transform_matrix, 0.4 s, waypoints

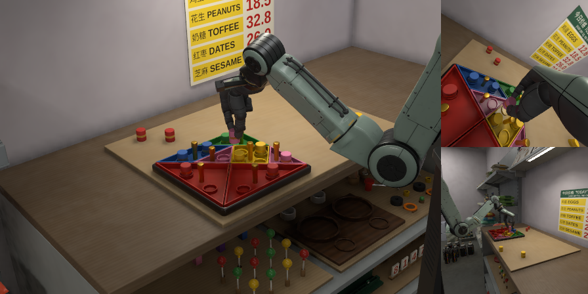R 390 441 104, 4 1 -100, 93 36 4, 9, tips 19 36 149, 21 77 150, 8 53 80, -14 50 71. Base. Camera -898 451 726, 89 2 -46, 0 -100 -4
matrix: -0.364 0.930 0.043 0.390 0.931 0.364 0.008 0.441 -0.008 0.043 -0.999 0.104; gripper: 0.009; thumb: 0.019 0.036 0.149; index: 0.021 0.077 0.150; middle: 0.008 0.053 0.080; ring: -0.014 0.050 0.071
base: 0.000 0.000 0.000

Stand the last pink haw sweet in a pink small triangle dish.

matrix: -0.367 0.929 0.042 0.380 0.930 0.366 0.015 0.469 -0.001 0.045 -0.999 0.078; gripper: 0.000; thumb: 0.020 0.043 0.148; index: 0.022 0.071 0.149
